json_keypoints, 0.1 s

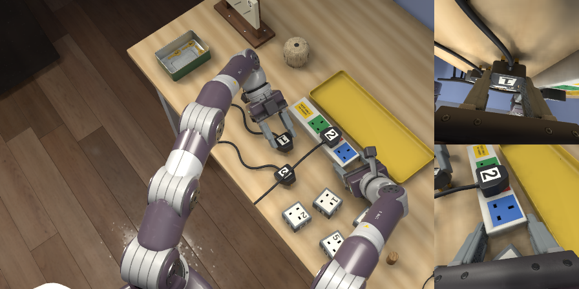R 617 206 23, 15 77 -62, 99 -15 6, 64. L 508 356 48, -1 -78 -62, 100 -2 0, 49. Camera 151 -188 1293, 14 45 -88, 85 -51 -12
{"right": {"points": [599.2, 113.3, 98.0, 575.9, 211.7, 21.0, 658.5, 199.4, 25.6]}, "left": {"points": [510.0, 449.5, 122.8, 542.7, 355.2, 47.9, 473.9, 356.4, 47.9]}}

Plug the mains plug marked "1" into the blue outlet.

{"right": {"points": [598.5, 114.4, 93.9, 577.0, 211.8, 16.0, 656.4, 199.8, 20.5]}, "left": {"points": [511.0, 449.0, 149.2, 538.8, 354.8, 74.2, 480.0, 355.9, 74.1]}}
